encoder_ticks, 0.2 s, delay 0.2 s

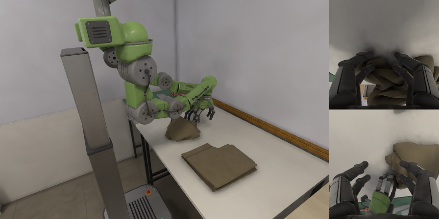R joints -14 -2 64 44 142 128 -19, 533 -50 121, 2 14 -99, -98 18 1, 70, tips 18 -43 147, 18 43 146, -18 43 146, -18 -43 146. L joints -11 45 12 17 141 125 -122, 525 89 23, -44 -1 -90, 2 -100 0, 44, tips 18 29 146, 18 -31 146, -18 -30 147, -18 29 146. Torso joints 755. Base. Camera -119 -820 684, 39 81 -44, 89 -46 -6
1889,2020,2776,2545,3666,3504,1829,70,18,-43,147,18,43,146,-18,43,146,-18,-43,146,1924,2562,2190,2245,3654,3472,657,44,18,29,146,18,-31,146,-18,-30,147,-18,29,146,755,0,0,2048

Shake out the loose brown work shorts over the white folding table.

1889,2032,2736,2581,3658,3517,1822,70,18,-43,146,18,43,146,-18,43,146,-18,-43,146,1923,2473,2235,2341,3624,3518,627,44,19,31,147,18,-29,147,-18,-30,147,-18,30,147,759,0,0,2048
